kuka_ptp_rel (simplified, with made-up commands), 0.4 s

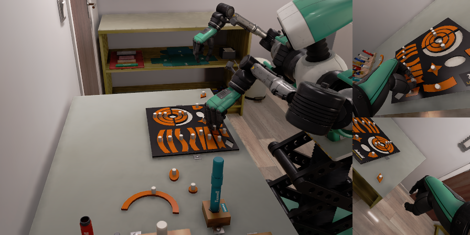R joints 130 108 -77 128 -79 82 -173, 418 -378 115, 0 0 -100, 96 26 0, 15, tips 15 25 124, 15 68 125, 6 44 74, -9 40 65, -21 39 59. L joints 131 35 -96 130 71 -95 106, 469 47 31, 2 0 -100, -97 -23 -2, 0, tips 15 -37 124, 16 -58 125, 7 -44 64, -10 -41 58, -22 -41 52. Torso joints 90. Base. Camera 724 905 550, -13 -87 -48, -99 14 0

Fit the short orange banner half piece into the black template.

R: GRIP(15.8)
L: PTP_REL {A1 -0.29, A2 -0.03, A3 -0.27, A4 0.20, A5 -0.44, A6 0.09, A7 0.31}
